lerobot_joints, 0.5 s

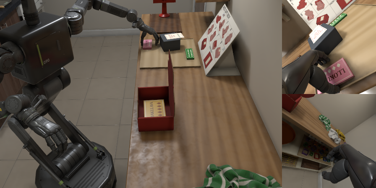R joints -3 64 4 135 37 -66 29, 412 -339 956, 28 -13 -95, 95 18 25, 39, tips 15 20 125, 21 74 125, 4 74 125, -13 74 122, -28 76 109. L joints 84 122 -106 93 93 -29 0, 187 710 883, 1 1 -100, -86 -50 -1, 79, tips 15 4 124, 21 -90 125, 4 -90 126, -12 -91 122, -28 -93 108. Torso joints 299. Base. Camera 1133 -803 1746, -46 67 -58, 84 54 -5
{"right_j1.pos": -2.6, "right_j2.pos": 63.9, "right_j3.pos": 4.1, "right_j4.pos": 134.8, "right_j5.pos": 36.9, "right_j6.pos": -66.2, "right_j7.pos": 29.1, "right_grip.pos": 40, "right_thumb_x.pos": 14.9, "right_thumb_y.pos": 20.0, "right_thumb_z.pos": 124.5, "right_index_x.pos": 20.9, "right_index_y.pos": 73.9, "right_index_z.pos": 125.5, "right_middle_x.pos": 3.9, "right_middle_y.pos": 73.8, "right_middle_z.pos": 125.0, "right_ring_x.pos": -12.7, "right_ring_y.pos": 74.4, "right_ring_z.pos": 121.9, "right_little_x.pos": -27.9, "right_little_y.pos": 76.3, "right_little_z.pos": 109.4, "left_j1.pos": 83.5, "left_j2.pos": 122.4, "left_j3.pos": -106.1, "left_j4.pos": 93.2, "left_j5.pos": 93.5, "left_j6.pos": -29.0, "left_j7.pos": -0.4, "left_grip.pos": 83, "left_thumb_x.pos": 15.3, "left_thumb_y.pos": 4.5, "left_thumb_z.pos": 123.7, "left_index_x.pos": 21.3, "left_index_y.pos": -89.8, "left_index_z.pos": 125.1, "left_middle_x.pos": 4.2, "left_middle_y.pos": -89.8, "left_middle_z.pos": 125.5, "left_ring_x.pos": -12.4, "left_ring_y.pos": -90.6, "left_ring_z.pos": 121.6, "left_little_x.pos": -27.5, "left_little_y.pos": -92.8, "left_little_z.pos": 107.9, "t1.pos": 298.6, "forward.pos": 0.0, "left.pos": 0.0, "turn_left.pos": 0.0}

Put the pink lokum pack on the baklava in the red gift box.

{"right_j1.pos": -2.4, "right_j2.pos": 63.9, "right_j3.pos": 4.0, "right_j4.pos": 134.8, "right_j5.pos": 36.9, "right_j6.pos": -66.3, "right_j7.pos": 29.1, "right_grip.pos": 40, "right_thumb_x.pos": 15.1, "right_thumb_y.pos": 20.1, "right_thumb_z.pos": 124.5, "right_index_x.pos": 20.9, "right_index_y.pos": 74.2, "right_index_z.pos": 125.4, "right_middle_x.pos": 3.9, "right_middle_y.pos": 73.8, "right_middle_z.pos": 125.7, "right_ring_x.pos": -12.8, "right_ring_y.pos": 74.6, "right_ring_z.pos": 121.9, "right_little_x.pos": -27.8, "right_little_y.pos": 76.1, "right_little_z.pos": 109.4, "left_j1.pos": 83.9, "left_j2.pos": 122.1, "left_j3.pos": -106.4, "left_j4.pos": 92.9, "left_j5.pos": 93.6, "left_j6.pos": -28.4, "left_j7.pos": -0.6, "left_grip.pos": 53, "left_thumb_x.pos": 15.6, "left_thumb_y.pos": -21.4, "left_thumb_z.pos": 124.5, "left_index_x.pos": 20.7, "left_index_y.pos": -76.7, "left_index_z.pos": 125.3, "left_middle_x.pos": 4.1, "left_middle_y.pos": -83.8, "left_middle_z.pos": 124.6, "left_ring_x.pos": -12.4, "left_ring_y.pos": -82.9, "left_ring_z.pos": 121.6, "left_little_x.pos": -27.5, "left_little_y.pos": -85.8, "left_little_z.pos": 108.9, "t1.pos": 298.5, "forward.pos": 0.1, "left.pos": 0.0, "turn_left.pos": 0.0}
